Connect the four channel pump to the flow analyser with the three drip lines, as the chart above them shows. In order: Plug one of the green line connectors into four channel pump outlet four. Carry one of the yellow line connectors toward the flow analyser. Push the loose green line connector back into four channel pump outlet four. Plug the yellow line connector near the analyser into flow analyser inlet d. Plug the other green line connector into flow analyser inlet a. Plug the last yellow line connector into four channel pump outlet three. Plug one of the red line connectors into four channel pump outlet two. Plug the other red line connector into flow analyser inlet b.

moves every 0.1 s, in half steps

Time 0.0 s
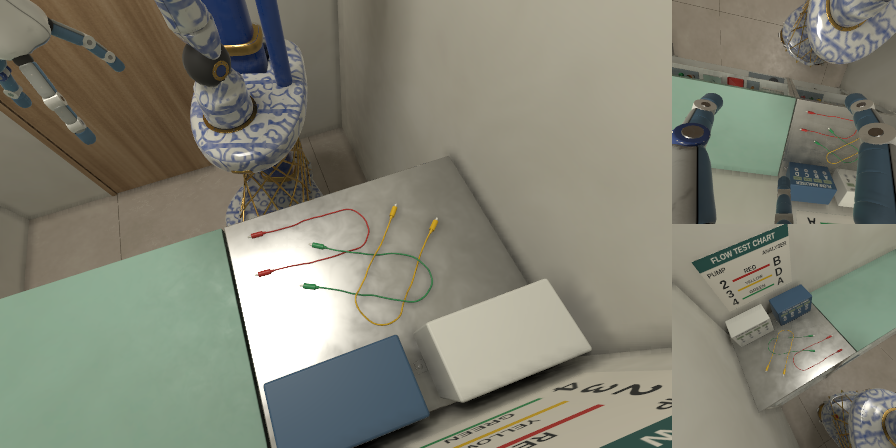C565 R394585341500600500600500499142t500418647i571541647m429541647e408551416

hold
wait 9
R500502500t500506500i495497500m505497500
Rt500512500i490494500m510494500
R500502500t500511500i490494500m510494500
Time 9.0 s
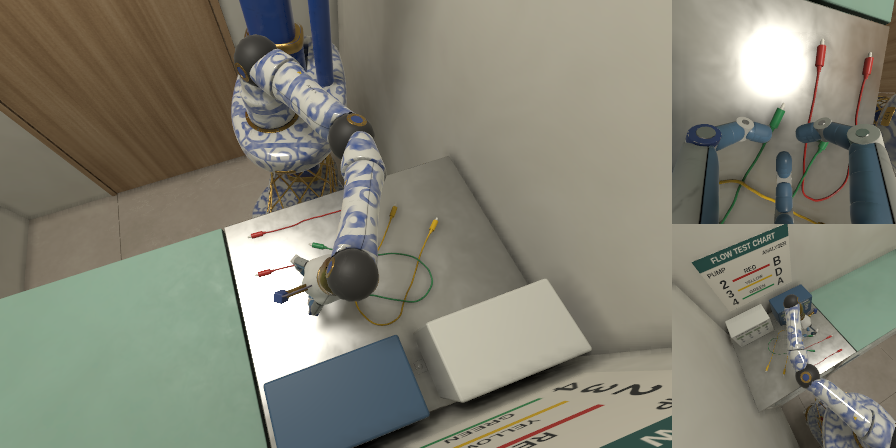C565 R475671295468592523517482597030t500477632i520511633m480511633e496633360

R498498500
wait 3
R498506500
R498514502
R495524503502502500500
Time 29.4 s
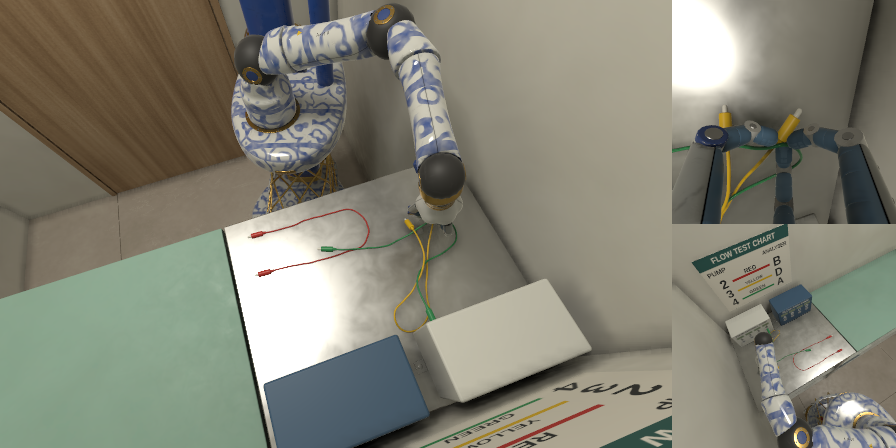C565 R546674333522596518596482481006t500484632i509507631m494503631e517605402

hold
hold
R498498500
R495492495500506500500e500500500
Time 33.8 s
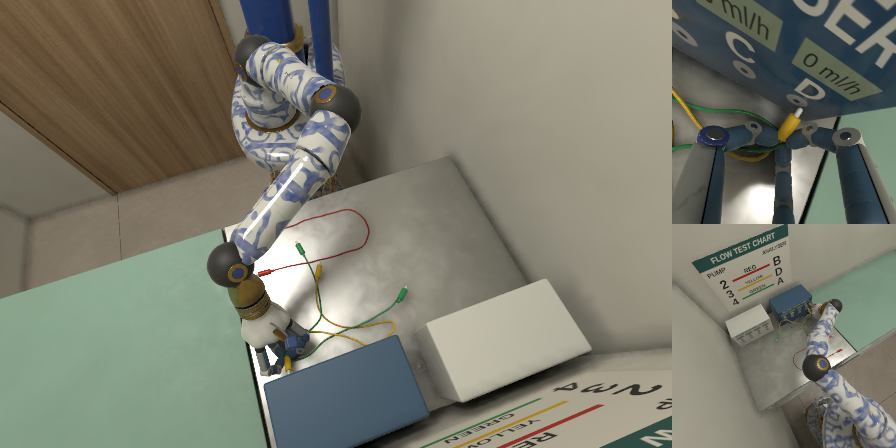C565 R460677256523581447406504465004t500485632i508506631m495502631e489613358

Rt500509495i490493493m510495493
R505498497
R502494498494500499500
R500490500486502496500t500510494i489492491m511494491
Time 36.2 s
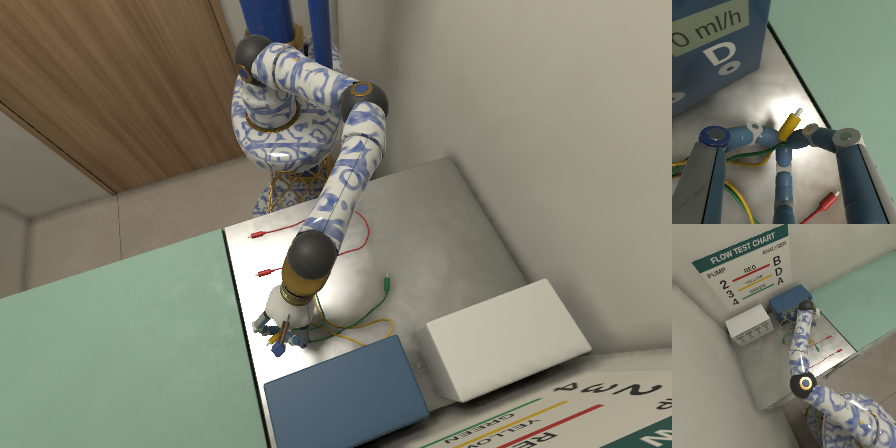C565 R457672270464589471431495572004t500486632i508506632m495503632e502621367

R494506515518564486500
R494508515517564482500
R494508515515566480500e427504443
R494512515513564480500
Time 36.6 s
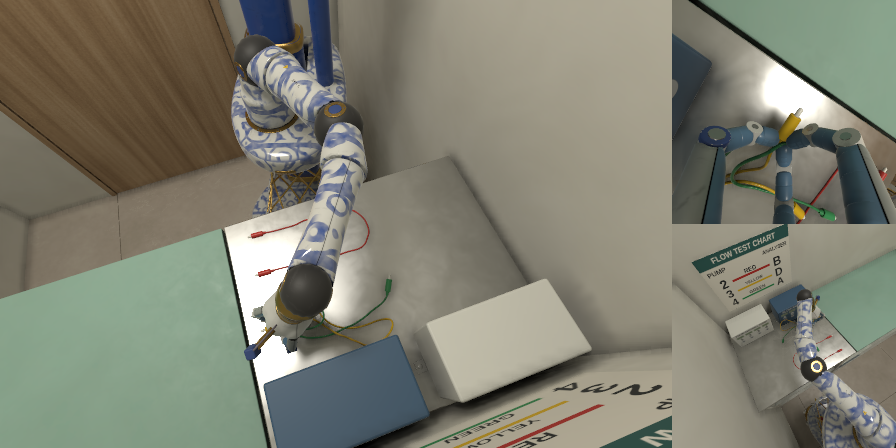C565 R457674274468595500472491596004t500486632i508506632m495503632e488622355

R493516517511562479500
R495520520507552481500
R495526518504538484500
R498526512503520492500t500511493i487491489m513493489
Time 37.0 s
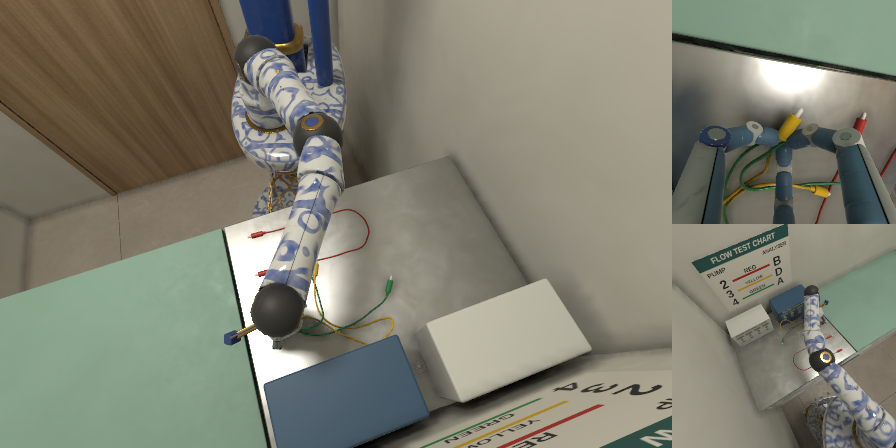C565 R456679279483597514509487599004t500486632i508506632m495503632e480622350

R497522504t500509495i489492492m510494492
R500512502m510494491
R500504500
hold
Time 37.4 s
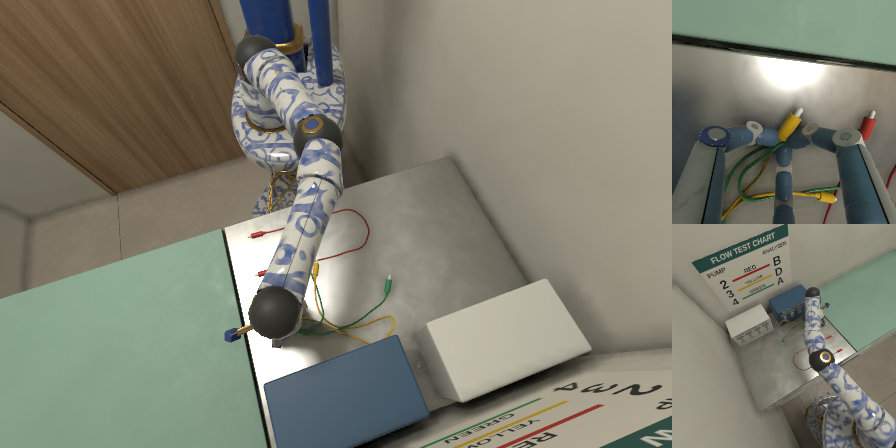C565 R456682279484598515511486598004t500486633i508506632m495503632e480623350

hold
Rt500510494i489492491m511494491
Rt500505496i494495495m505497494
Rt500496499i506502499m492505499
Rt500489501i513506500m484509500
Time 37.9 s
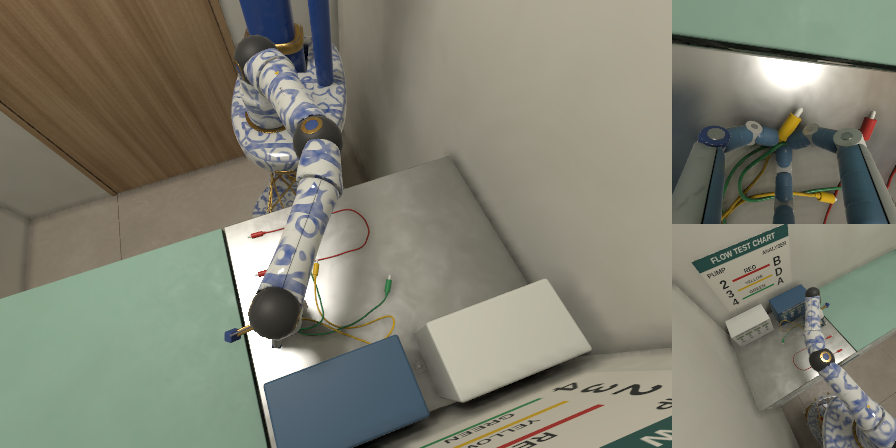C565 R456682279484598515511486598007t500485632i509507631m494503631e480623350

Rt500488500i515507501m483510501
Rt500492501m487508502
Rt500496500i505502501m491506502
Rt500499501m493504502
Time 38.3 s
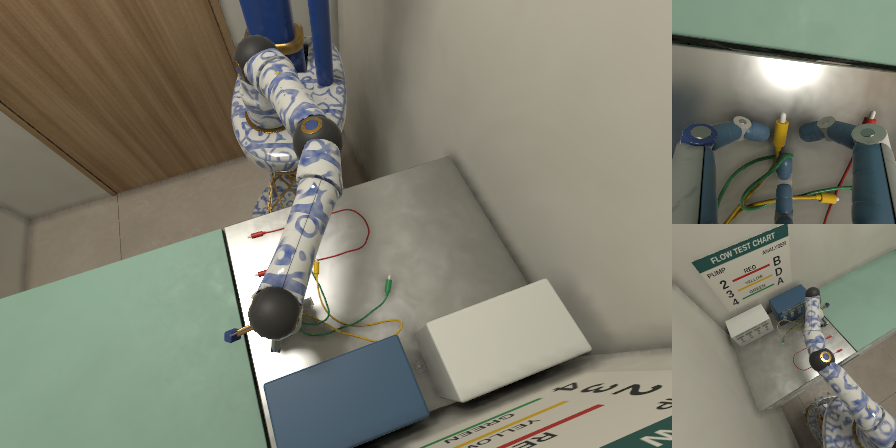C565 R456682279484598515511486598036t500474633i523513632m479513631e480623350

Rt500499500m494503502
Rt500501500i499500500
hold
hold
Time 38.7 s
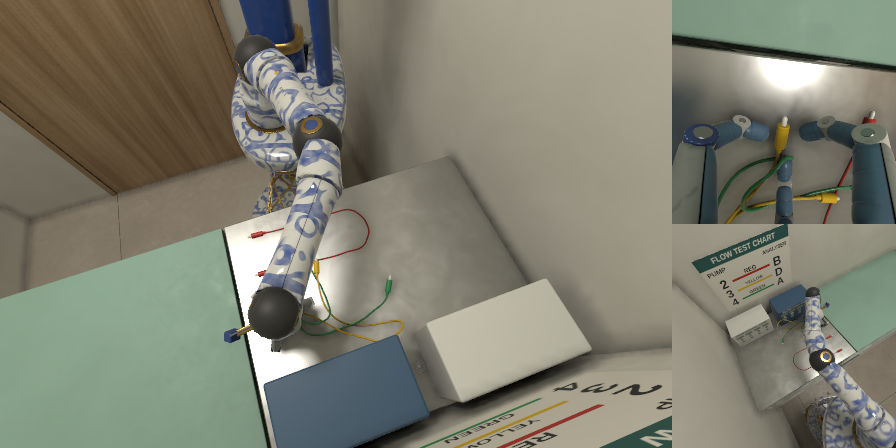C565 R456681279484598515511486598037t500474633i523513633m476514632e480623350

Rm497501502
hold
Rm497500503
hold
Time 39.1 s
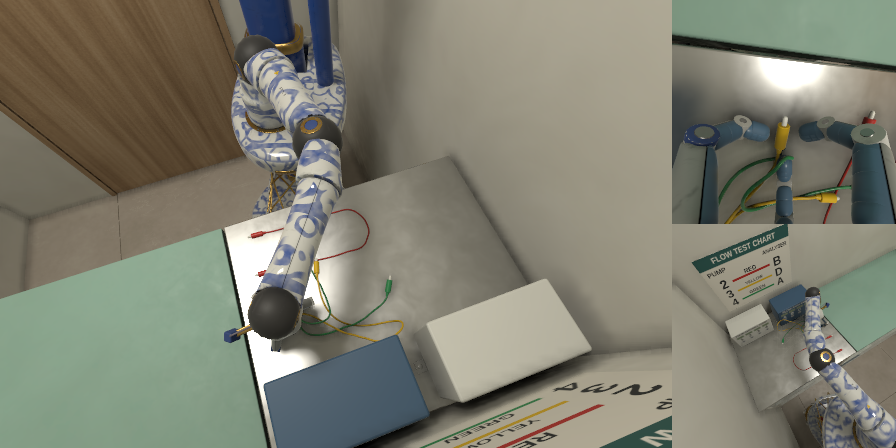C565 R456681279484598515511486598037t500474633i522513632m476514632e480623350

Rm498500503
hold
hold
R504504503m498500502
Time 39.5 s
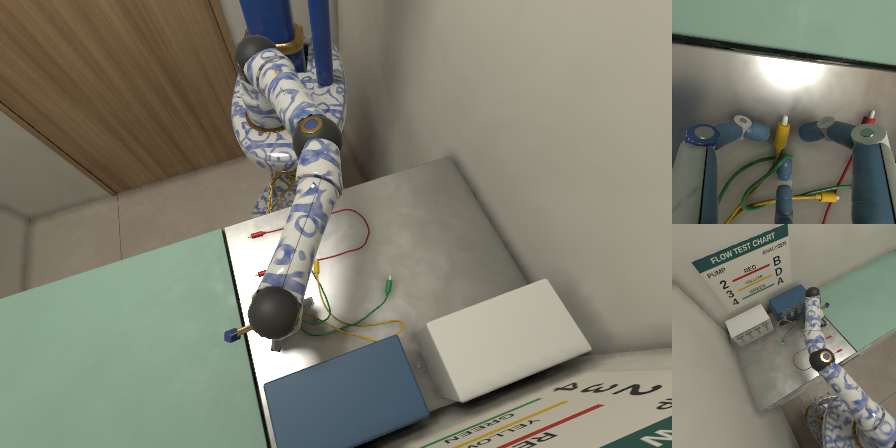C565 R456681279484598515511486598036t500474633i522513632m477514633e480623350

R509504505
R521502507
R531502510500500500500
R535502511m496501503
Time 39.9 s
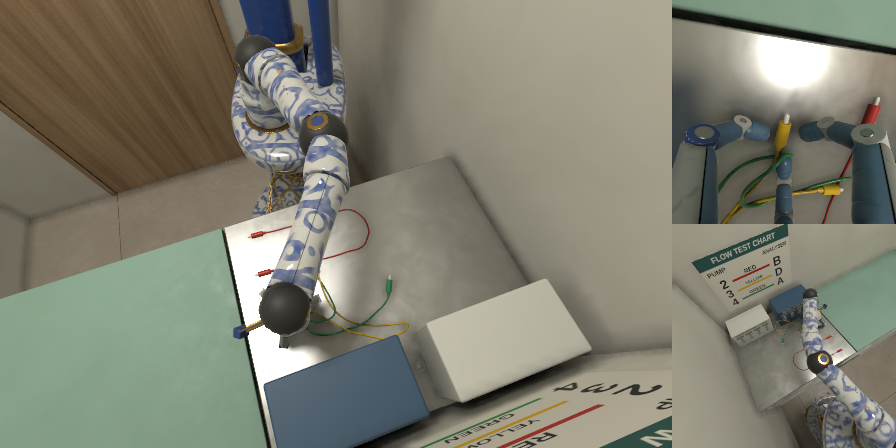C565 R461681281485598515511486598035t500474633i522513632m479512632e483623351

R535502509
R535502507e518510513
R535502507m495501502e517516509
R534502505500500500500e515532506
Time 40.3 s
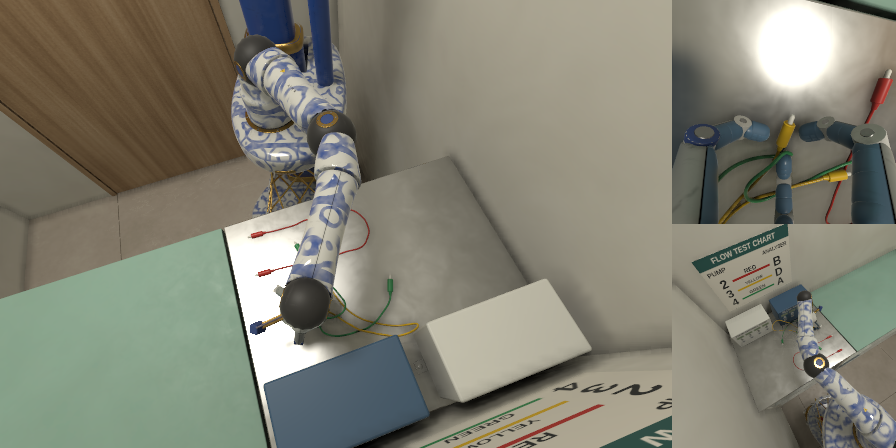C565 R468681282485598515511487598035t500474633i522513632m478512633e487624354

R528504502m495502502e506572499
R526506504500498500500
R518506505
R508504503
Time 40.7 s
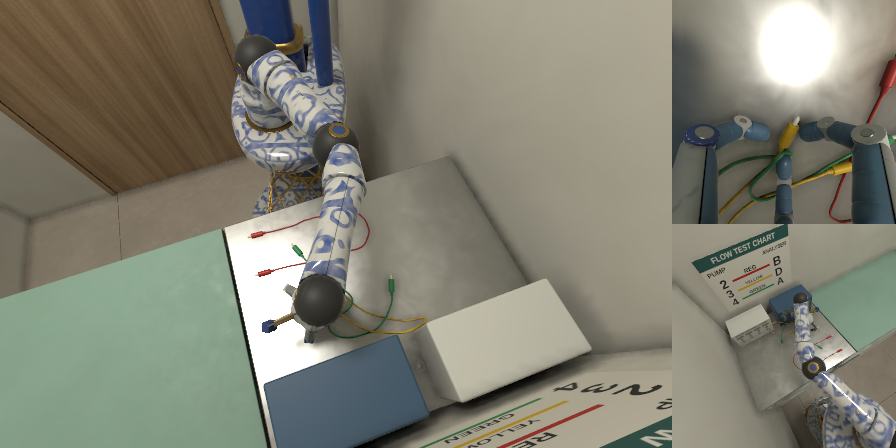C565 R472681283484598515511487599035t500474633i522513632m478513632e488633354

Re491530495
Re491530495
Re491530495
Rm495502503e491530495
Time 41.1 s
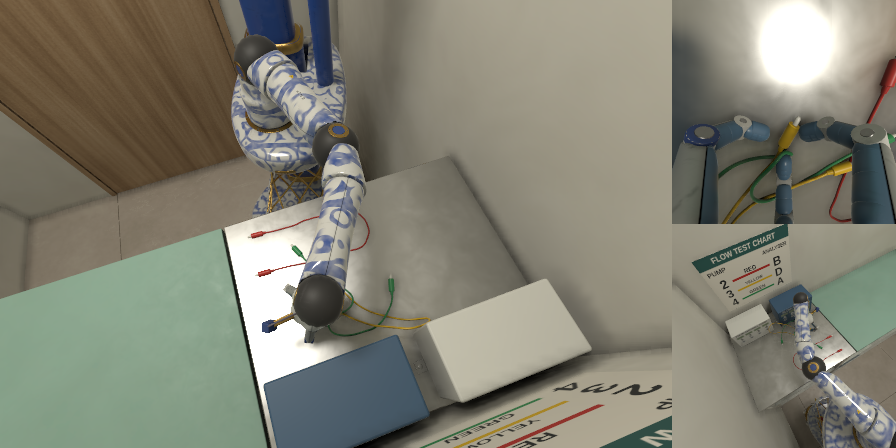C565 R473681283485598515511487599035t500474633i522513632m478513632e488633354

hold
hold
hold
Rm494502503
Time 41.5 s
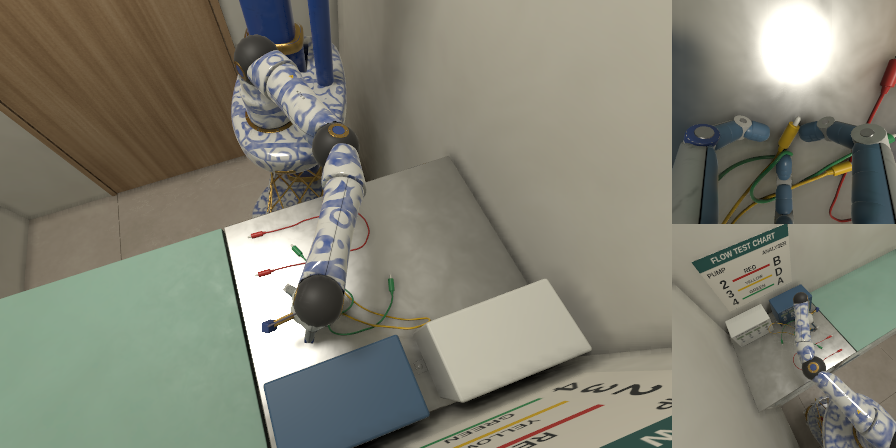C565 R473681283485598515511487599035t500474633i522513632m478513632e488633354

hold
Rm494503503
hold
Rm494503504
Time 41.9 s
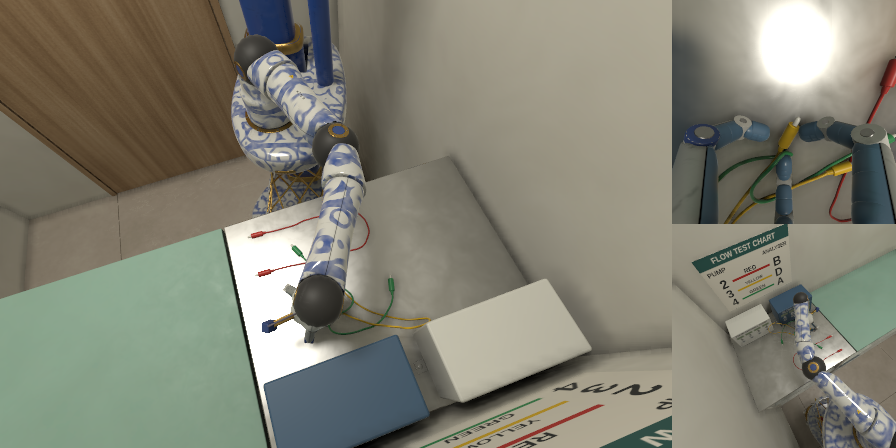C565 R472681283485598515511487599036t500474633i522513632m478513632e488633354

hold
hold
R502502500
R504498503
R508490503e502506500
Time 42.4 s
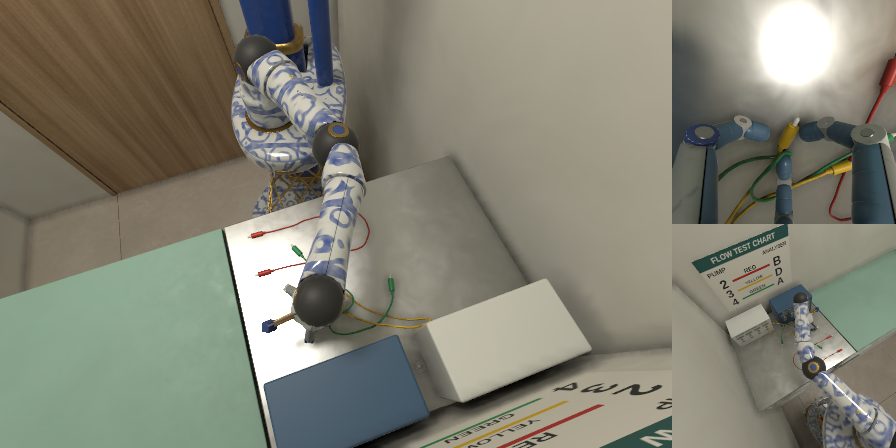C565 R473681283485598515511487599037t500474633i522513632m476514634e489632354

R507482505e502506500
R505474505m500500499e500492498
R503468505m504498497e498488498
R501466504m505498497
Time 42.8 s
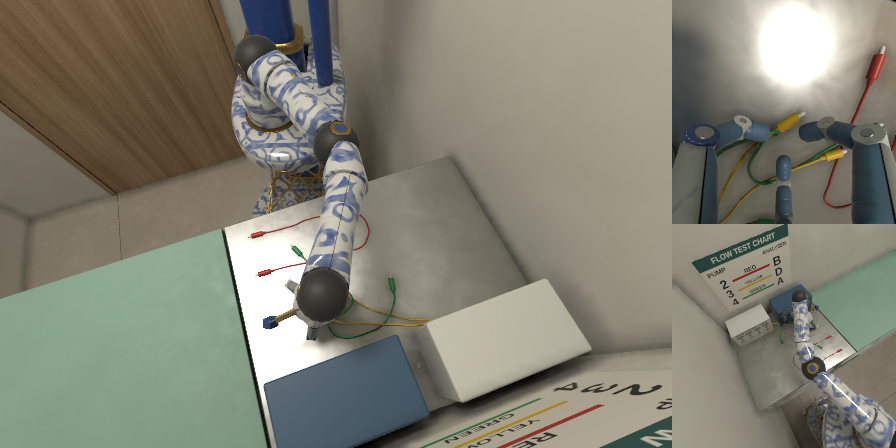C565 R474675284484598515511487599039t500474633i522513632m474515634e489632354

R501468504
R501474504m502499499
R500484502
R498492500
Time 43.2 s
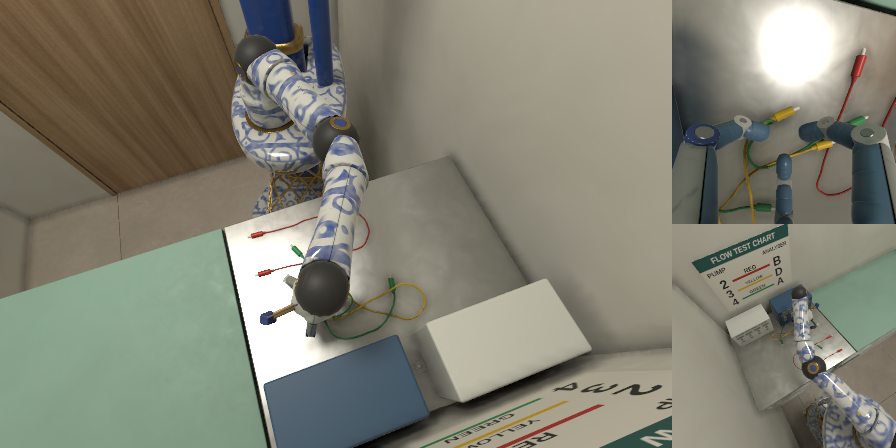C565 R474670284484598515511487599036t500474633i522513632m477513633e489629354

hold
hold
hold
hold
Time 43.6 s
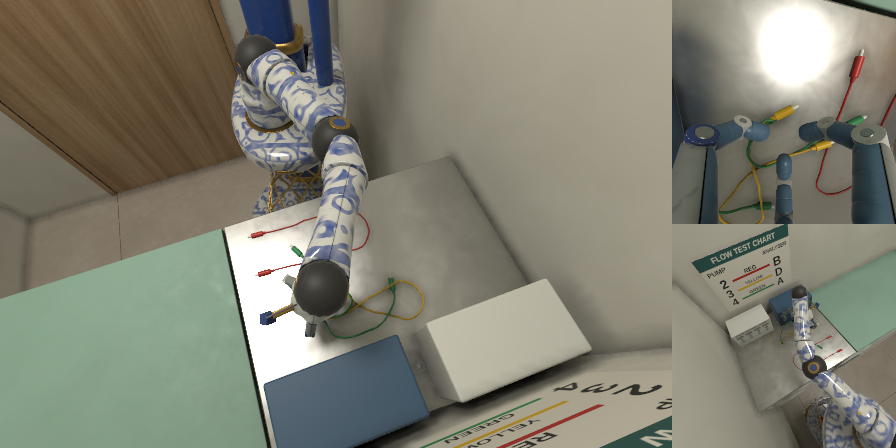C565 R474670284484598515511487599036t500474633i522513632m477513633e488628354

R501496504502492500500t500501500i499499500m501499500
R503490507502482500500t500501499i498498499m503498499e511490510
R507486507500468500500t500505497i493496496m507496496e523480520
R513488510500452500500t500501499i498499499m502499499e534474529
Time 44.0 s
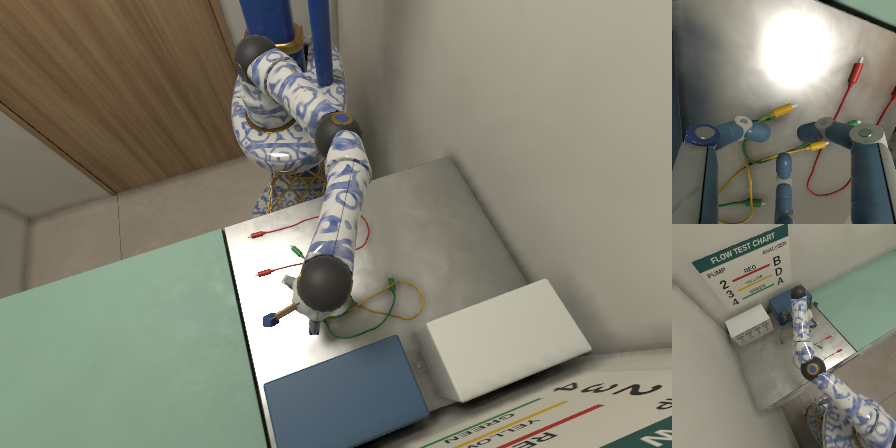C565 R475668285483598513497486599030t500476632i520511631m480511631e491626356

R517490510500438500500t500504499i494497498m505497498e539468536
R519492509502430502500t500498502i503502503m497502503e538464542
R519492507502428502500i503502502m497502502
R519494507500428502500t500498501i504502502
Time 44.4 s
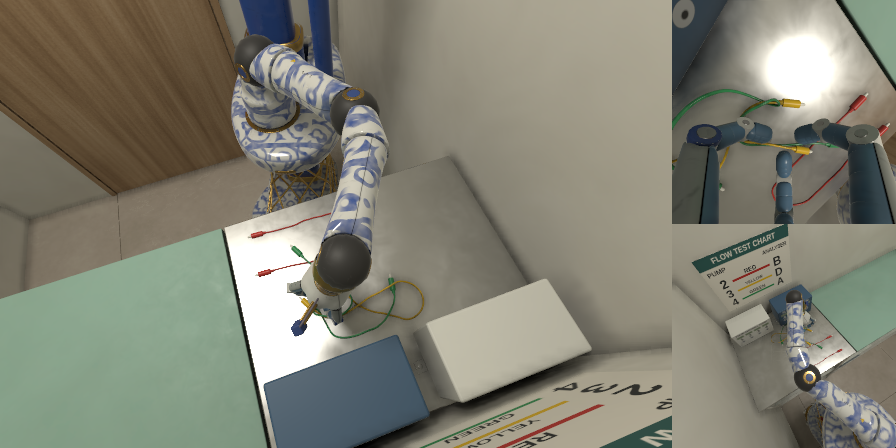C565 R479666287478597504449485585029t500477632i519511632m481511632e499620364

R519496507500428502500
R521496507500426502500
R519498507502426502500e529496538
R519498507502428502500e525496536
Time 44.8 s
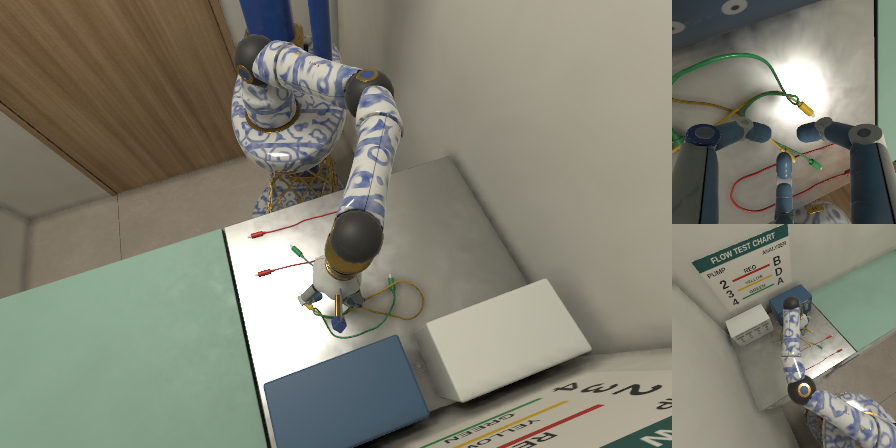C565 R483666288478597492412484545032t500476632i521512632m479512632e506617373

R520498505500428502500e521488533
R518498505500428502500e518484533
R518498505500426502500e514482530
R520498505500426502500e512480530
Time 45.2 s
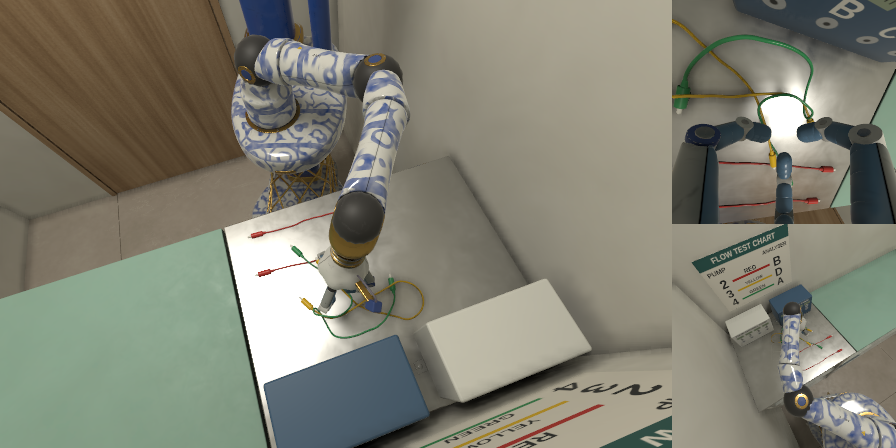C565 R487666289484597482402483492032t500476632i521512632m479512632e510614380

R520498505500428502500e506476525
R518500503498428500500e501472518
R520500503498428500500e500474514
R518500505500428502500e497476510
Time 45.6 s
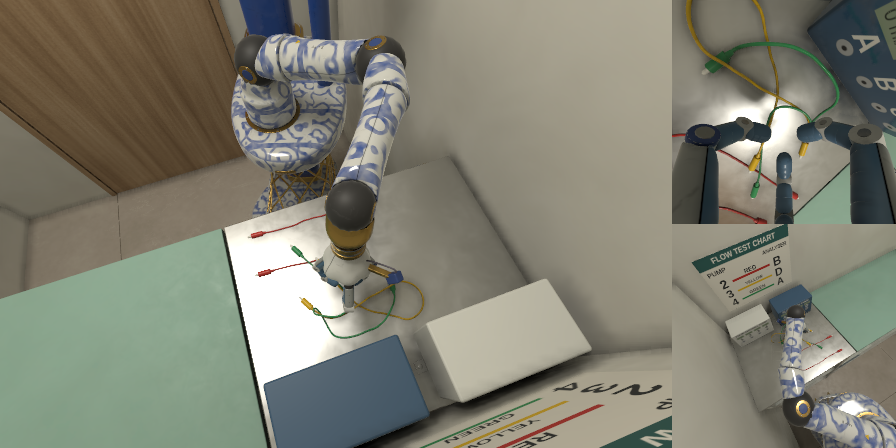C565 R492666289496597475421482441032t500476632i521512632m479512632e511609385

R520500505500426502500e491474505
R520500503498426500500e488472500
R520500503498428500500e485474494
R518500501498428500500e483478490
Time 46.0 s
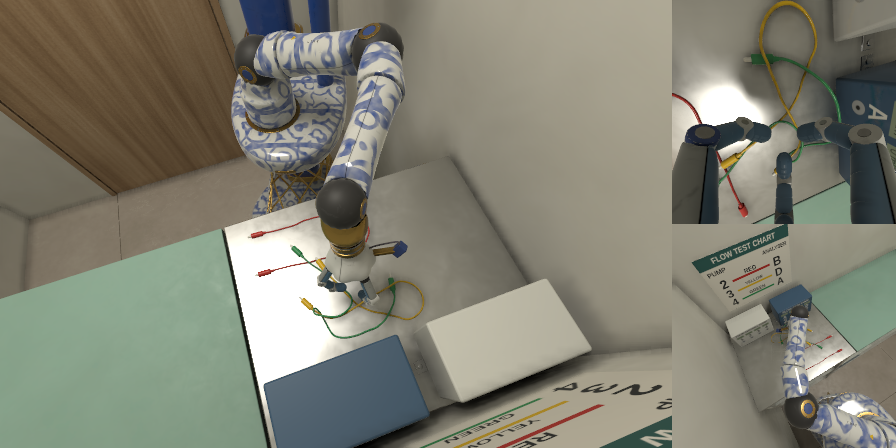C565 R497666290509597476464481409032t500476632i521512632m479512632e509603385

R518500501498428500500e480480483
R520500503498428500500e479480481
R520500503498428500500e477484476
R520500501498426500500e478492473
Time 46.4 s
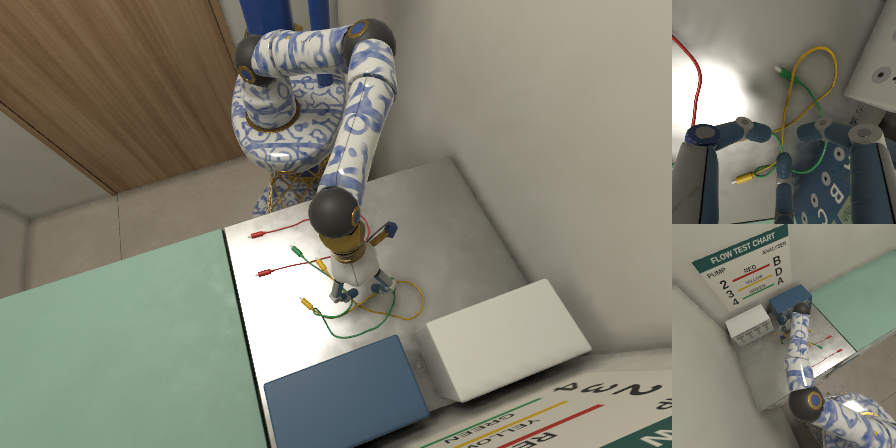C565 R502666291521596483518480404032t500476632i521512632m479512632e504599381

R522502499498426500500e476496468
R522502499500428498500e477504466
R522502501500428498500
R524504501498428498500
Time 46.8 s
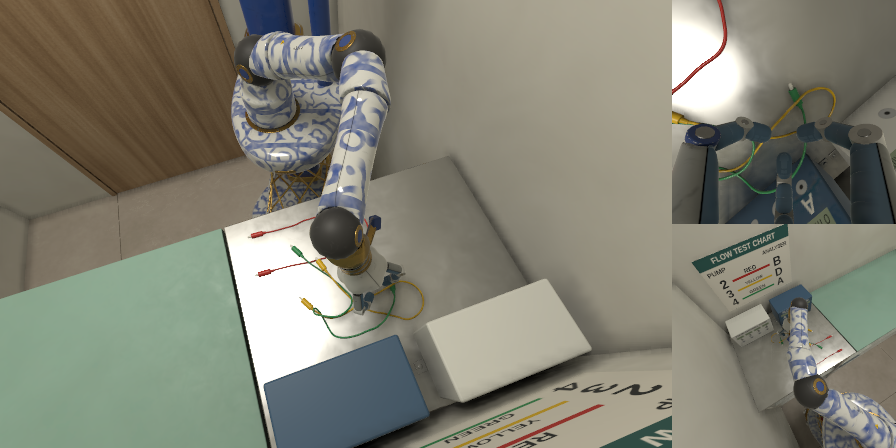C565 R507667291527596497566479428032t500476632i521512632m479512632e499600374

R526504500498428498500
R526504500500428498500e477524460
R528506500500428498500e478532458
R530508500500430498500e475534460
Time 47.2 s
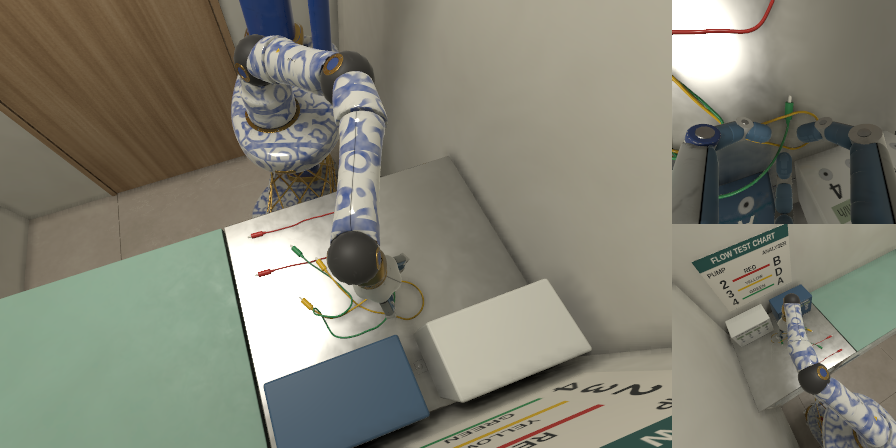C565 R513668292526596512594478474032t500476632i521512632m479512632e494604366

R531510498501440496500e473536462
R531514498501456496500
R525516496500478498500
R517516496
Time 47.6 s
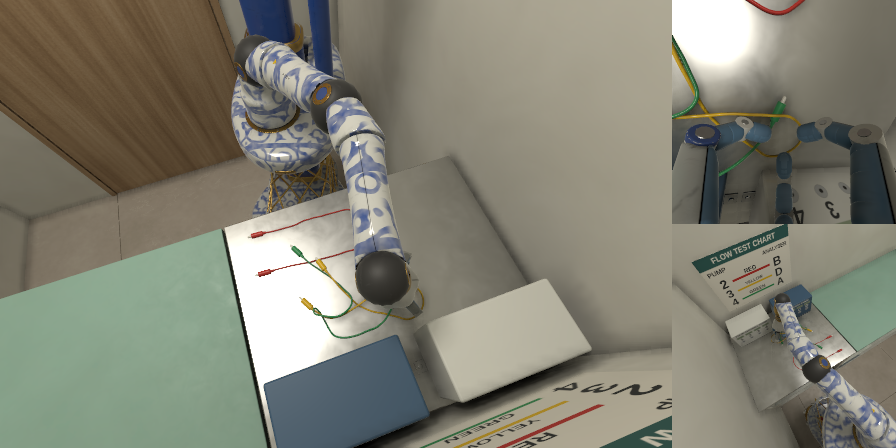C565 R519671291522596520597477507032t500476632i521512632m479512632e489612358

R508510497
hold
hold
hold
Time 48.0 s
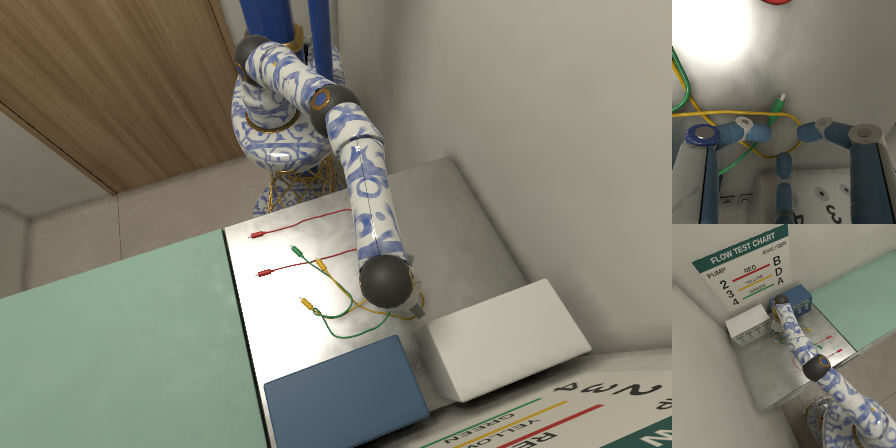C565 R520672291522595520597476506032t500476632i521512632m479512632e489613358

R500502498498498500500
R500508498496498501500
R500514498489498505500
R500518498483496508500
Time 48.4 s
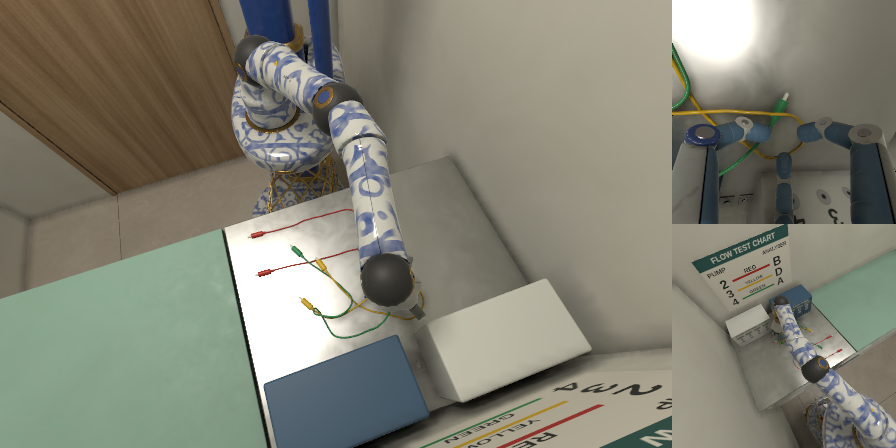C565 R520674290521596517597478509032t500476632i521512632m479512632e491612360

R500522498485494506500
R501524496489496505500
R499520496
R500512500498500502500
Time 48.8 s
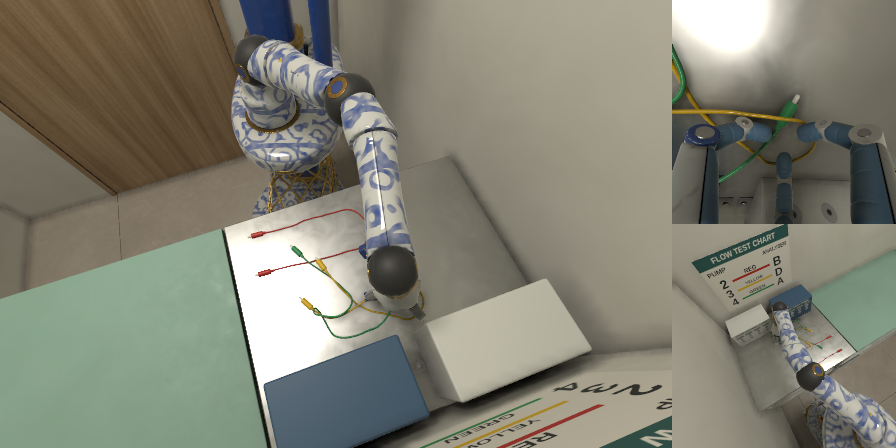C565 R520679289517598509598482513032t500476632i521512632m479512632e496612364

R497508504
R499506508
R498502512
R498500516
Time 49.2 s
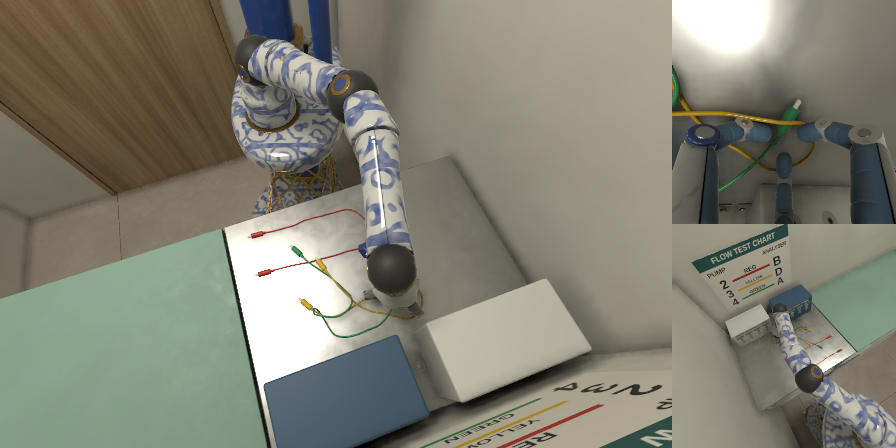C565 R520680291517598509598482513032t500476632i521512632m479512632e498611366

R497498522e519490525
R496498528e522488529
R495500532e522486531
R495500534
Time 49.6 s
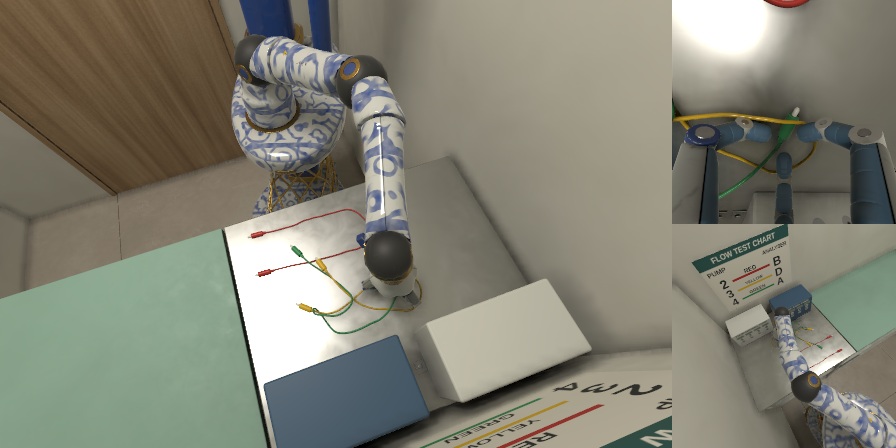C565 R519680297517598509598482513032t500476632i521512632m479512632e502608372

R495500534
R495500534
R495500532
R496500530
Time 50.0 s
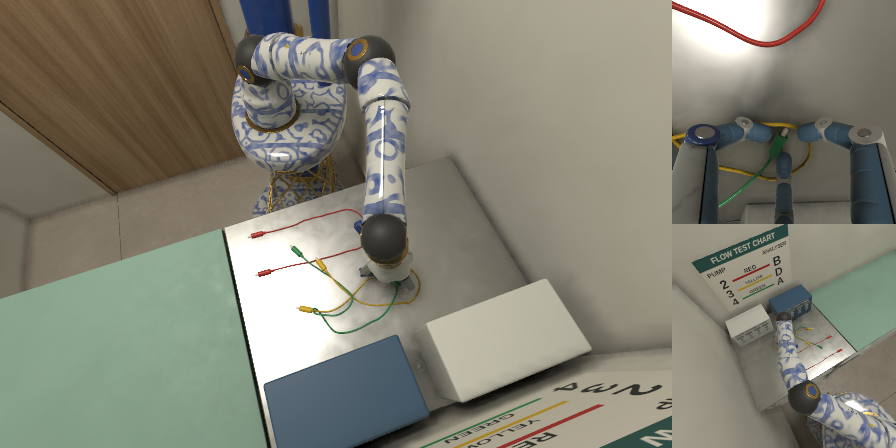C565 R518680304517598509598482513032t500476632i521512632m479512632e505604379

R494500527
R497500522
R498498514
R499498508
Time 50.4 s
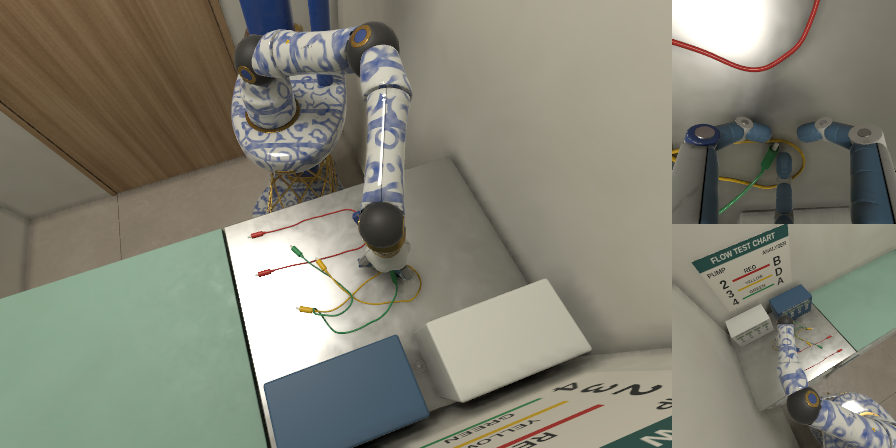C565 R517680309517598509598482513032t500476632i521512632m479512632e507601383

R499500504
hold
hold
hold
R498494500t500501500i499500500m501499500
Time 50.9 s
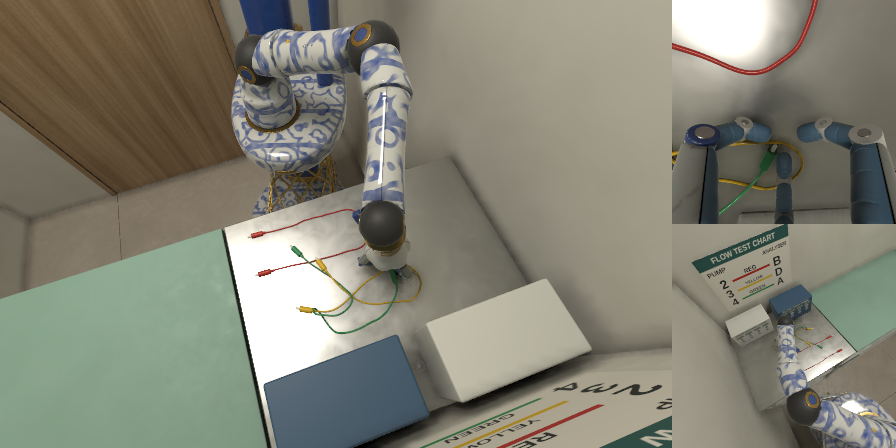C565 R517680309516598509598483513032t500476632i521512632m479512632e507601384

R498488498
R499480490e497502493
R501476482502500500500
R502478472510500501500
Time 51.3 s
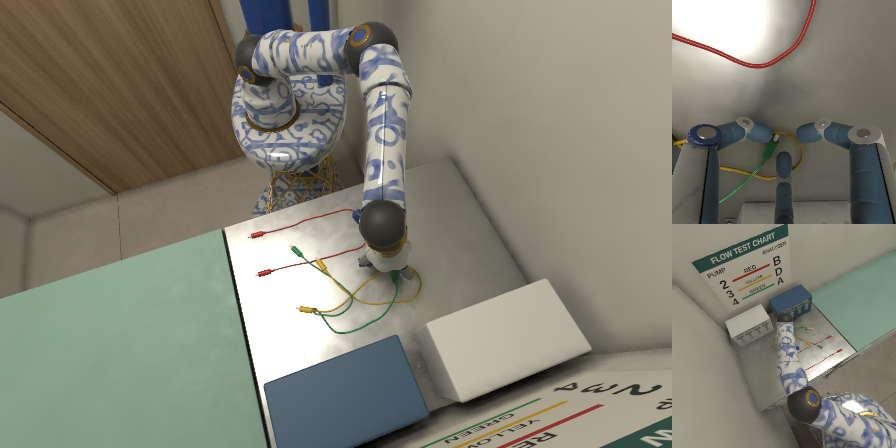C565 R517677307516598510598483513030t500477632i520512632m480511632e506601382

R503482464518500501500
R503488462524500501500
R501492464526502502500
R500496470524502501500
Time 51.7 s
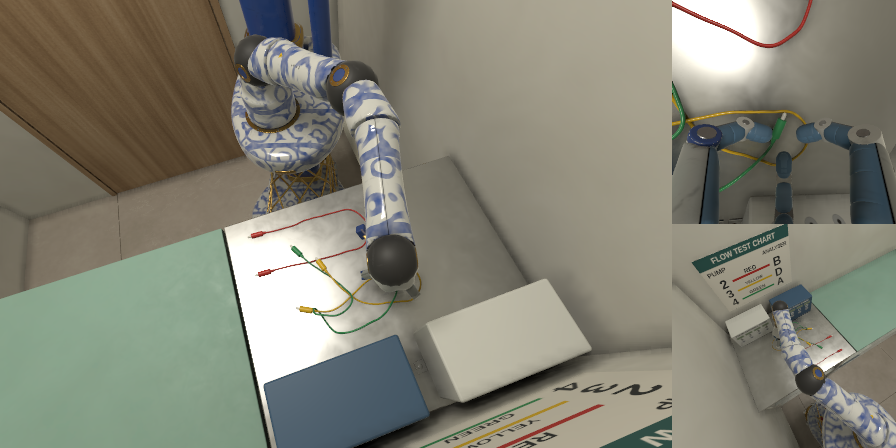C565 R518673300514596525598483510030t500477632i520512632m480511632e495610364

R502500474518500499500
R503502482514500498500
R499502492e418562438
R496502497e448536466
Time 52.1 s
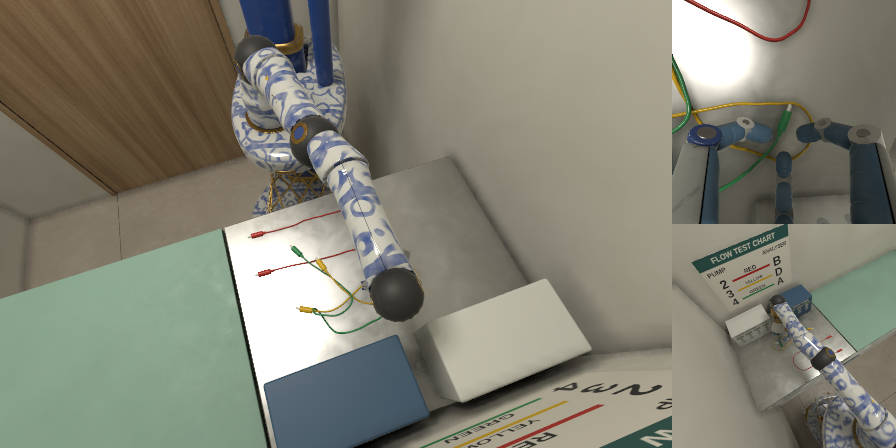C565 R518674296513593536598483508030t500477632i520512632m480511632e478624348

Re476514484
R500502502502500498500
hold
hold
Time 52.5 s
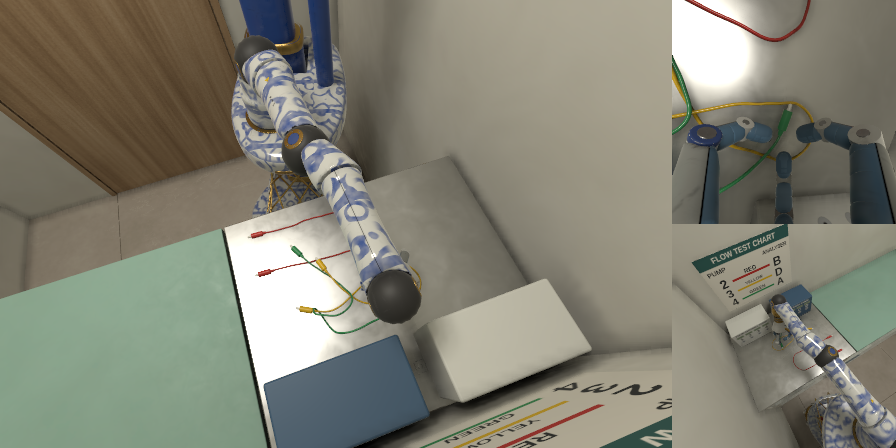C565 R518673296514592536598482507030t500477632i520512632m480511632e475626347

R502500500
R504508503500498500500
R507516507500494500500
R512524512502490500500
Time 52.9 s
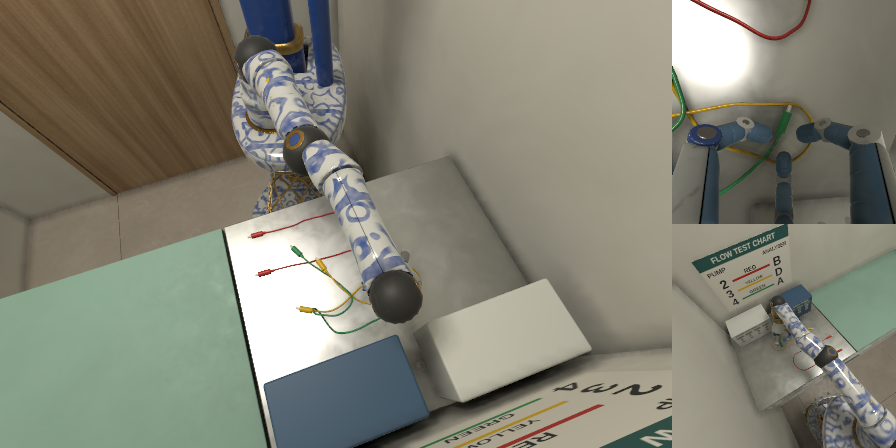C565 R519675297514592536598482509030t500477632i520512632m480511632e475627347

R512530512502488500500
R511532510
R503528505500498500500
R502522500
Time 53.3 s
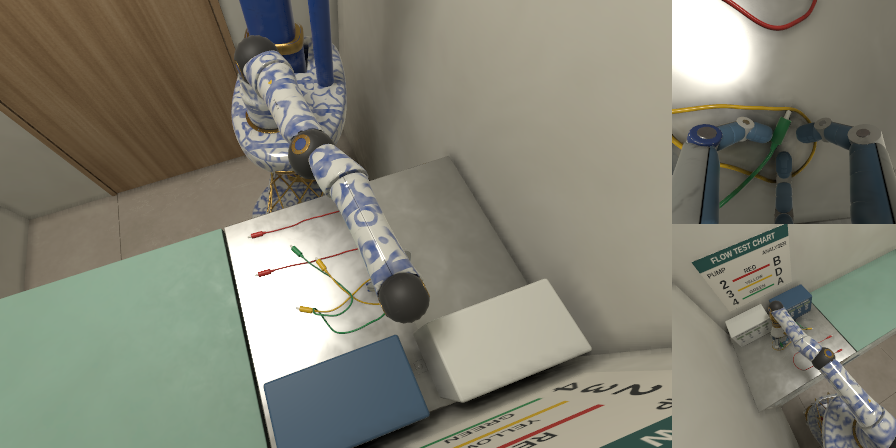C565 R521681299511592538597482515029t500478632i520512632m481511631e476630347

R500520500t500499501
R502514500m497500502
R502508500t500497503m496500503
Rt500497504m496500504
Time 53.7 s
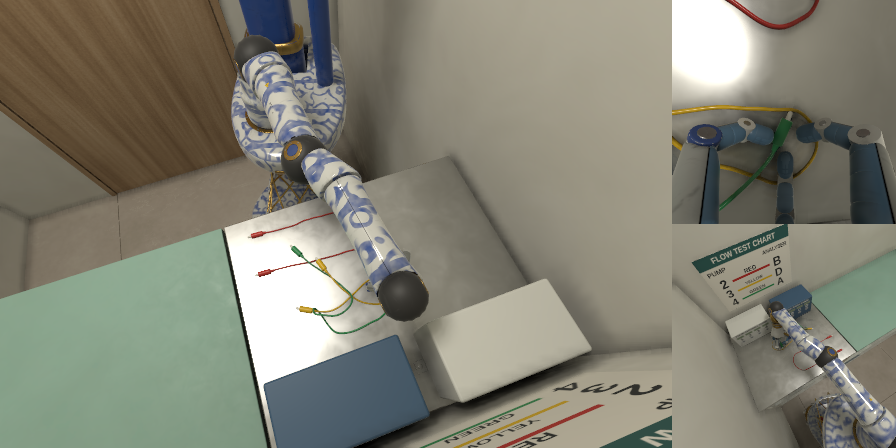C565 R521682299511592537597482515028t500479630i520512632m483512630e473632346

Rt500496504m495500504
Rt500496504m494500504
Rt500496504m494500504
Rt500499503i498499500m497499503
Rt500503502i496497500m501498502
R500508500m502498501
